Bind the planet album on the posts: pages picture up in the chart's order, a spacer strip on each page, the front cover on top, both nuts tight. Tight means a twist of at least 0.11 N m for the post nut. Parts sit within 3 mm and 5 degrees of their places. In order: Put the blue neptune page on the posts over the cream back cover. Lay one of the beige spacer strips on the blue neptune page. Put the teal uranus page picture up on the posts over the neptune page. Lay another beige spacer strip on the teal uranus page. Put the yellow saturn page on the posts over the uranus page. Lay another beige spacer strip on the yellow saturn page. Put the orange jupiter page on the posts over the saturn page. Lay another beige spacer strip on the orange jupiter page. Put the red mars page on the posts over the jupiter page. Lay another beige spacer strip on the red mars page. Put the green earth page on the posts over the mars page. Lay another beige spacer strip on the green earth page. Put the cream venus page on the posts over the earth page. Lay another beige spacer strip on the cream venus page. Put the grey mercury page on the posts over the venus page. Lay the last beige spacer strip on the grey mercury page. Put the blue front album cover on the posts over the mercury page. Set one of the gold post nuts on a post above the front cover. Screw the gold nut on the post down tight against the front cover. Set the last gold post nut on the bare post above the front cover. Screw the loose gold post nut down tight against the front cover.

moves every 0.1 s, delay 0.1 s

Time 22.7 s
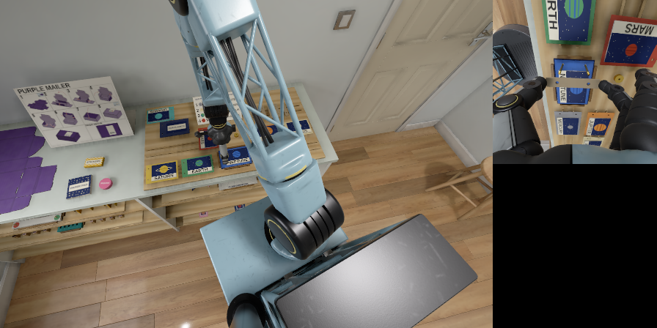C562 R474714384500600500480500598098t500435676i530611668m500556678r470611668e484535347

R496502500
R492505500
R492508500
R495509500
R498509500
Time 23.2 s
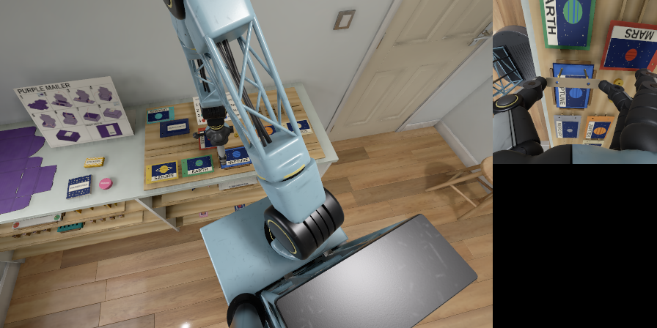C562 R472716384500600500480500598098t500435676i530611668m500556678r470611668e482537348

R500509500
R500509500
R500507500
R500504500
hold
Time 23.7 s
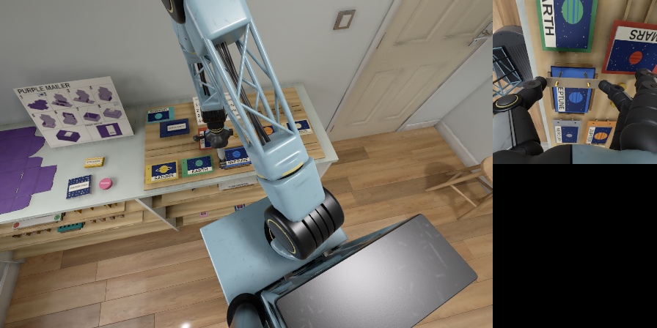C562 R471721384500600500480500598098t500435676i530611668m500556678r470611668e481540352

hold
hold
R501510500t500502500m500497500
R501520500t500501500m500499500
R500523500t500499500m500501500
R500518500m500501500
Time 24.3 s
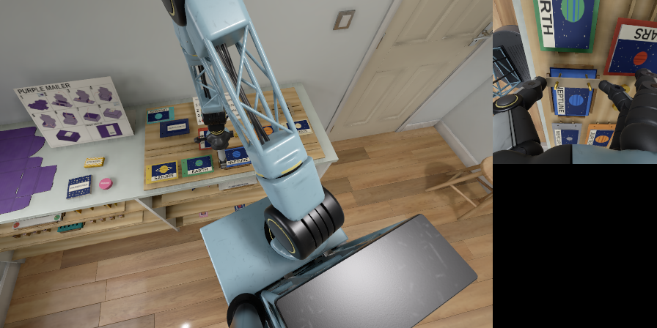C562 R471725384500600500480500598098t500435676i530611668m500556678r470611668e480544356

Rt500499500m500501500
R500501500t500498500m500501500
R500495500t500495500i500501499m500505500r500501499
R500491500t500493500i500507495m500510500r500507495
R500487500t500496500i500510492r500510492
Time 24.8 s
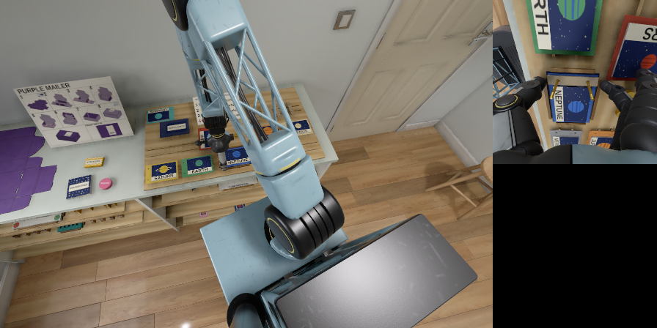C562 R471729384500600500480500598103t500432676i530611668m500559678r470611668e480547359

R500486500t500499500i500510492r500510492
R500490500t500501500i500507494r500507494
Rt500501500i500505496r500505496
hold
hold
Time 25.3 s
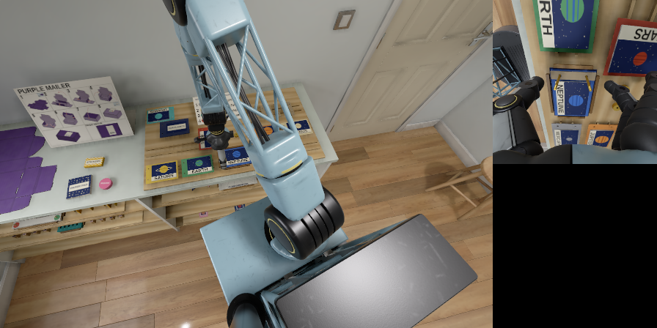C562 R471724385500600500480500598114t500430676i530623658m500567678r470623658e481543355

R486499501500505500500t500502500m500498500
R471498504500510500500t500505500m500494500
R458498510500514500500t500509500
R452498518500518500500t500510500m500494500
R447498526500521500500t500507500m500495500
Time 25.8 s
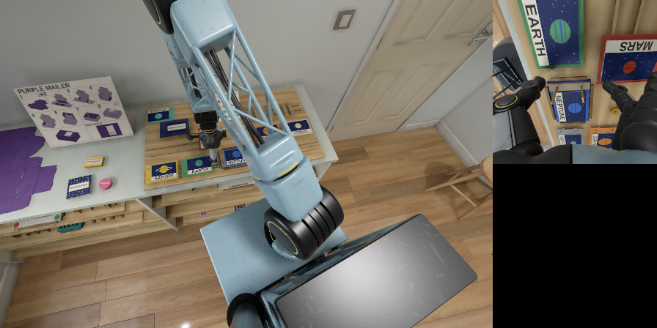C562 R461723387500600500493500600105t500434676i530625657m500563678r470625657e473544351

R444498532501523500500t500499500m500495500e455523479
R443499536501526500500t500499500e456528482
R444499539501527501500t500501500e460532486
R446500542501528501500t500500499m500497500
R447500544501529501500t500503500i500496504m500495500r500496504
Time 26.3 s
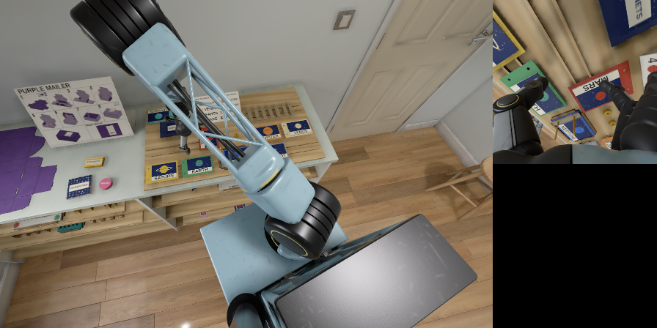C562 R432722404501600500537500593096t500438676i530625657m500557678r470625657e450558341

R448501545501529501500i500501500m500501500r500501500
R450502546501528501500m500502500
R452502546500526501500
R455502545500525501500
R461503542501522501500
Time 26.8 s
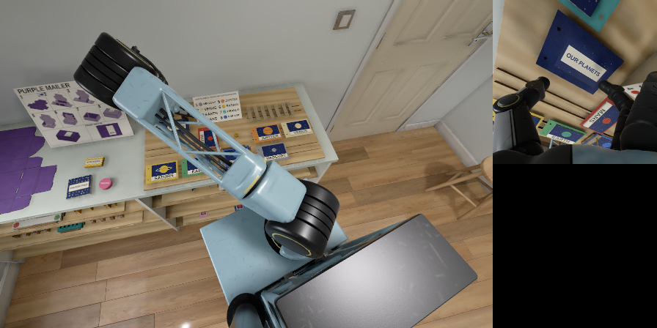C562 R405723427501600499578500562093t500440676i530624658m500556678r470624658e435582342

R466504538501518501500
R468503536501515502500
R472503533501513502500
R476503530501511501500
R479503526501510501500
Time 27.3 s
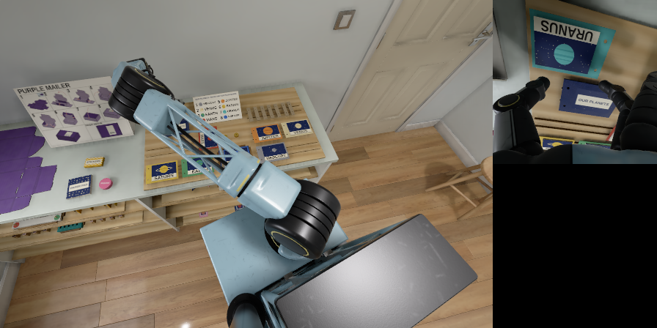C562 R387724446501600499594499534092t500441676i530624658m500556678r470624658e434606354

R481504523501508502500
R486504518500506502500
R494502510
hold
hold
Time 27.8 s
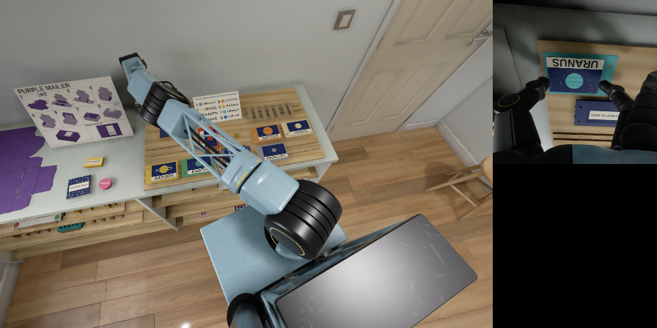C562 R378726456501600499598499521092t500441676i530624658m500556678r470624658e441626364

hold
R501501500
R502503500
R502504500
R502505500
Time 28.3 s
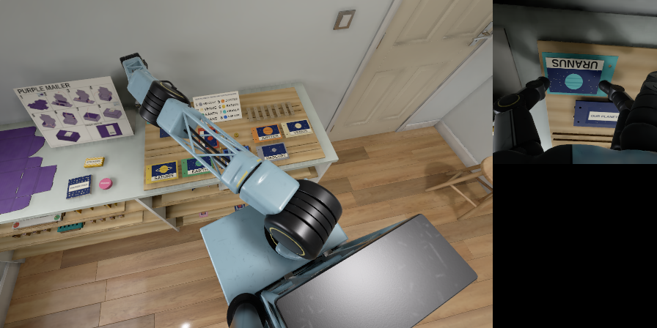C562 R378726456500600500598500521092t500441676i530624658m500556678r470624658e441625364

R502505499
R502505499
R501505500
R501505500500501500500
R501503500
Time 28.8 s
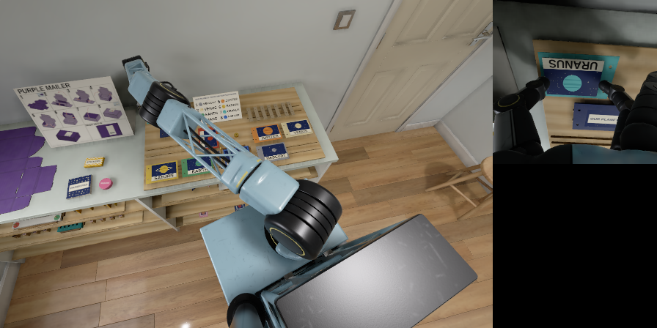C562 R379729456500600500598500521092t500441676i530624658m500556678r470624658e440625364

R500502500
R500502500
hold
R500501500
R500501500
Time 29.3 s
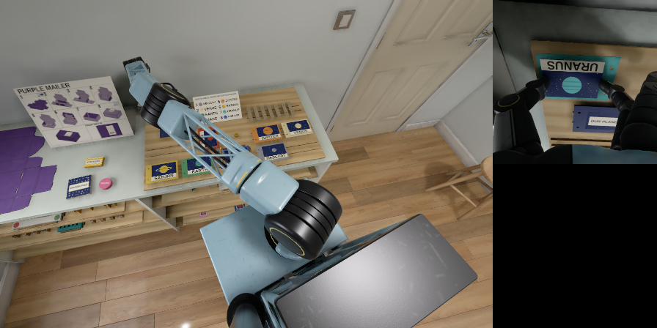C562 R379731456500600500598500520092t500441676i530624658m500556678r470624658e441626364

hold
R500501500
R500502500
hold
R500500500
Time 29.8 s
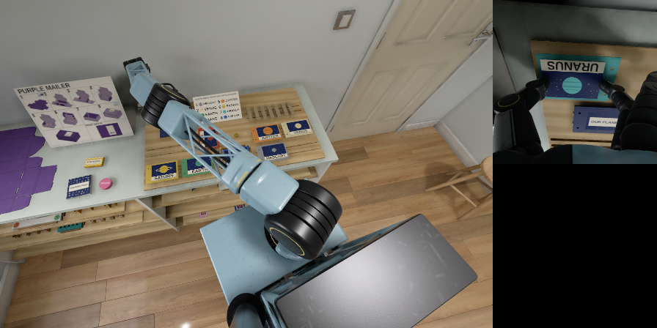C562 R379731456500600500598500520093t500441676i530624658m500557678r470624658e441627365

hold
hold
Rm500500501
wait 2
R501500499t500502500m500498500
R501500499501499499500t500505500m500495500
Rt500508500m500492500
R501500500500500500500t500511500m500489500
Rt500499500m500499500
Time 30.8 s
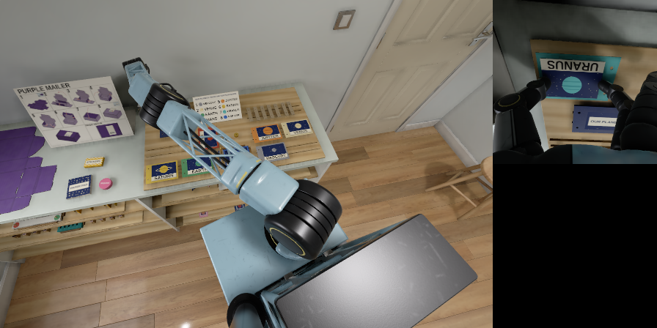C562 R379731456500600501598499521087t500444676i530624658m500554678r470624658e440626364

Rt500502500i500499501m500496500r500499501
Ri500495504r500495504
Ri500493506m500496500r500493506
Ri500493505r500493505
R500500500i500493505r500493505
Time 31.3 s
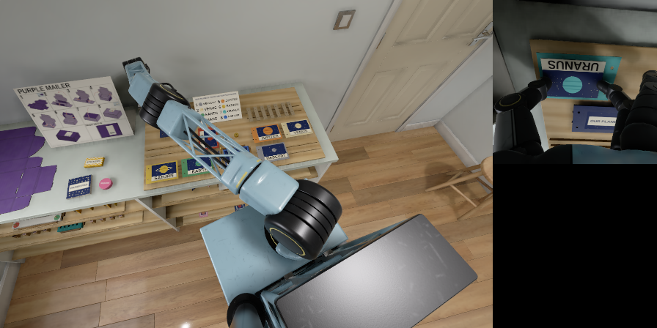C562 R379731456500600500598499521085t500444676i530619662m500552678r470619662e440626364

R500498500i500494504r500494504
R500496500i500492505r500492505
R500494501i500493505r500493505
R501492501500499500500i500494504r500494504
R504489500500494500500
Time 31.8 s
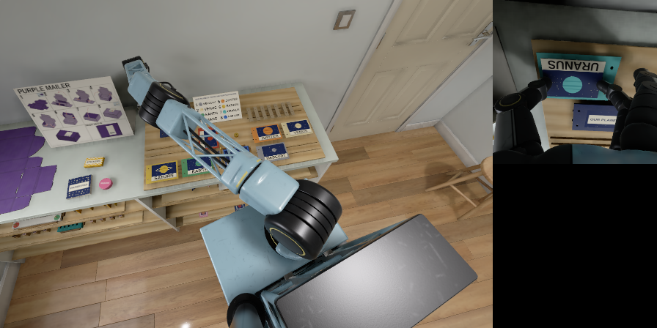C562 R379729456500600500598500521084t500444676i530608670m500552678r470608670e440625364

R508485499500488500500
R513483495500481500500
R518484491500476500500
R523485484500471499500
R527486479500468499500
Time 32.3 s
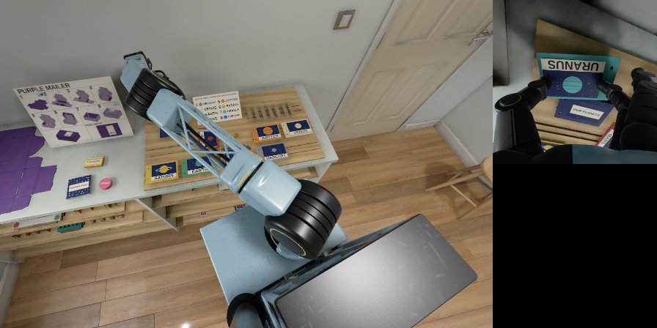C562 R386722453500600500586500550084t500444676i530606671m500552678r470606671e439612360

R532487476500466499500
R535489474500466499500
R538489471500465499500e510450485
R541490468500464499500
R544491467500463499500
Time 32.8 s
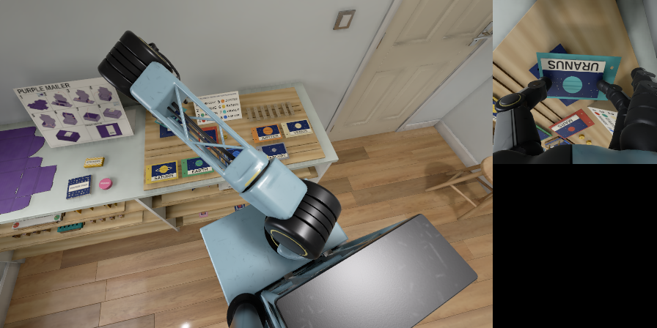C562 R403716440500600501540499592084t500444676i530606671m500552678r470606671e441584352

R546491468499463499500
R548492469499463498500
R549493470499463498500
R550494470499464499500
R551494472499464499500
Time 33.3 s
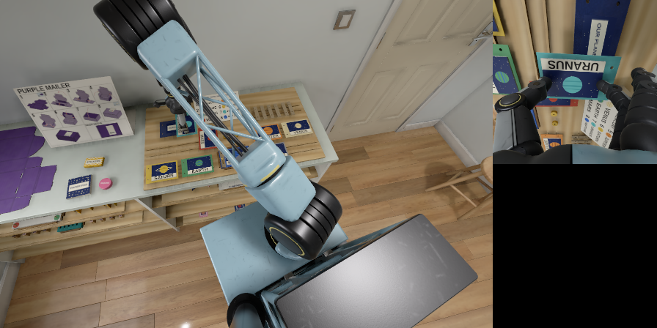C562 R428712423500600501472499596084t500444676i530606671m500552678r470606671e456559350

R551495473499463499500
R550496473499463499500
R551497474499464499500
R552498475499464499500
R551499476499465499500
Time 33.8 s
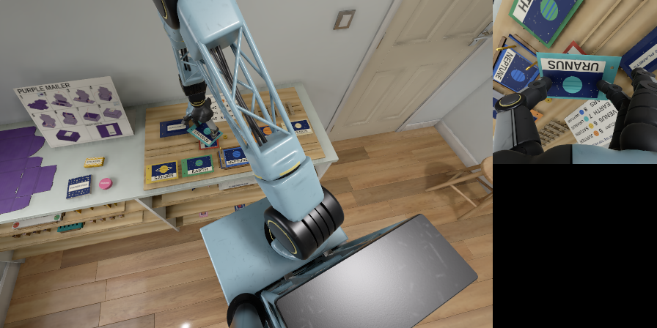C562 R454710408500600501418499557084t500444676i530606671m500552678r470606671e478543352

R549499477499466499500
R545500479499468499500
R542501481499471499500
R536502484499475500500e525492504
R531502486500479500500e521494503
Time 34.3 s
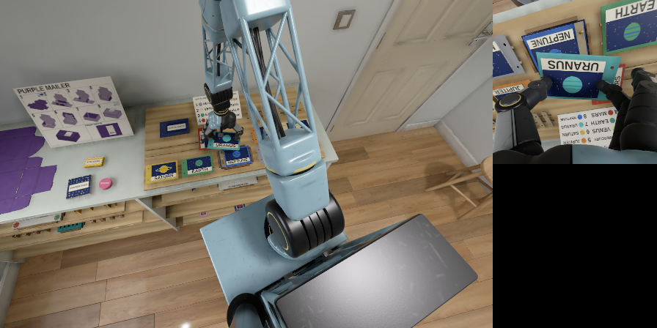C562 R479710397500600500400500502084t500444676i530606671m500552678r470606671e498535355

R523501489500484499500
R516501493500489499500
R508501497
R503501498499499500500
hold
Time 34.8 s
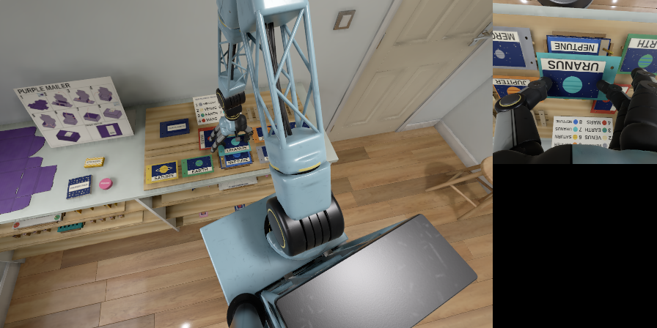C562 R488711393500600501402500480084t500444676i530606671m500552678r470606671e506533356

hold
R501501496
R502503492
R503504488500499500500
R503505487
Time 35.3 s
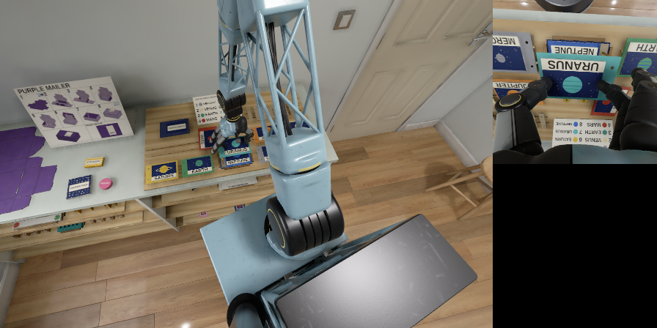C562 R488711391500600500402500480084t500444676i530606671m500552678r470606671e506533356

R502505491
R500505497
R500505500
R500506500
R500507500
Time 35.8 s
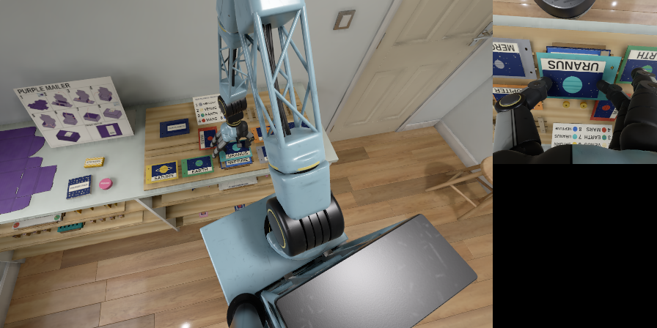C562 R489714387500600500402500479084t500444676i530606671m500552678r470606671e505534357

R500507500t500505500m500494500
R500507500t500505499m500495499
R500506500t500501500i500519486m500499500r500519486
R500504500t500502500m500499500
R500500500t500501500m500499501
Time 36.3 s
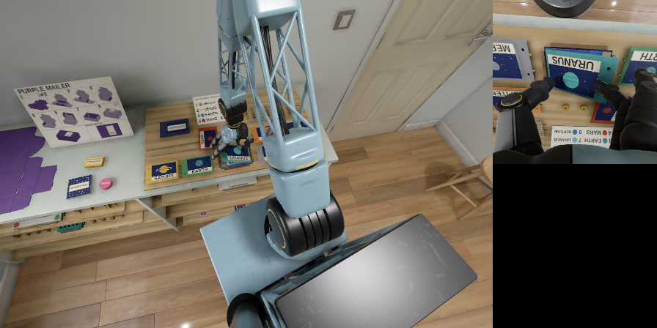C562 R489717388500600500402500479073t500449676i530615665m500545677r470615665e504537360

Rt500504500i500502499m500494501r500502499
Rt500504500i500494505m500494500r500494505
Rt500505500m500495500
Rt500505500i500495504r500495504
Rt500501500i500508493m500503500r500508493
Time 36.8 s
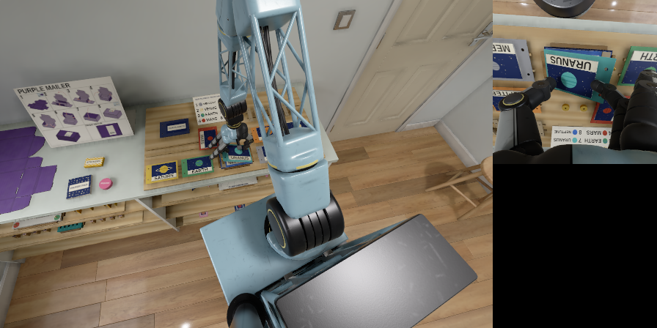C562 R489717388500600500402500479064t500453676i530615665m500540678r470615665e504537360

R500498500t500496500i500511491m500508500r500511491
R500497500t500494500m500510500
R500494500i500505496m500506500r500505496
R500492500i500502498r500502498
R500491500
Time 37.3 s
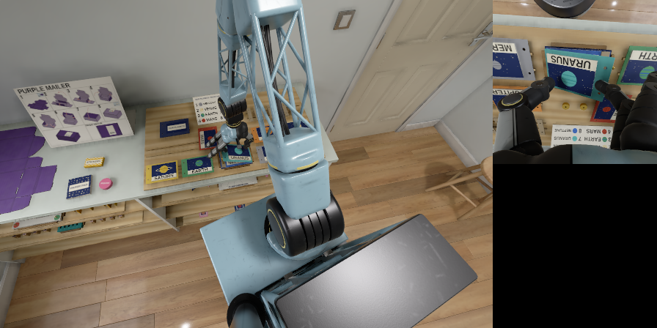C562 R489715388500600500402500479076t500450676i530624658m500549678r470624658e504536359

R500491500
R500493500
Ri500503497r500503497
hold
hold
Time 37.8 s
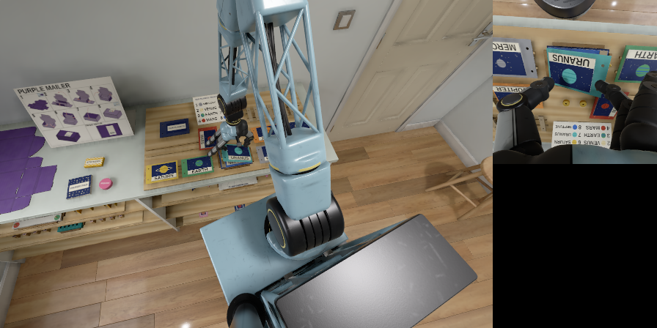C562 R489712388500600500402500479076t500449676i530623659m500549678r470622659e506533356

R501501501499506500500t500501500i500502498m500499500r500502498
R502502501498513500500t500504500m500496500
R502503502496520500500t500505500m500495500
R502503502494525500500t500501500m500498500
R503503502493530501500t500504500i500501499m500494500r500501499
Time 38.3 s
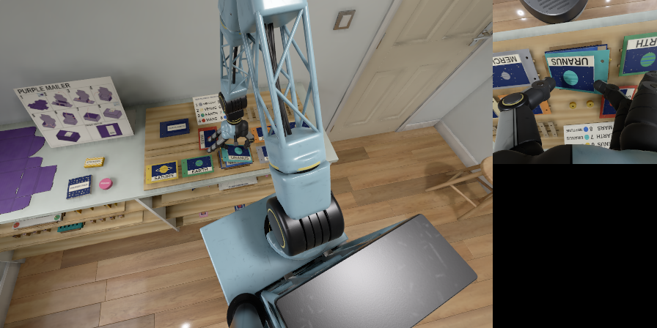C562 R489713388500600496400500501070t500452676i530621660m500545678r470621660e506534358

R504504503492533502500t500501500i500503497m500499500r500503497
R505505502491535503500t500504500i500502498m500495500r500502498
R505505502491536505500t500501500i500505496m500501500r500505496
R505504502492536506500m500501500
R506505502492535507500
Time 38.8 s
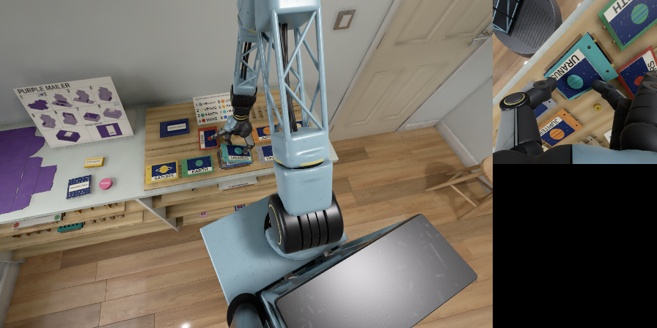C562 R491715389488598484420500560064t500455676i530622659m500542678r470622659e515538365

R505505501493534508500i500501499r500501499e543509514
R505505501495532508500
R505504500497528507500
R504503500498524506500
R503503500499518505500
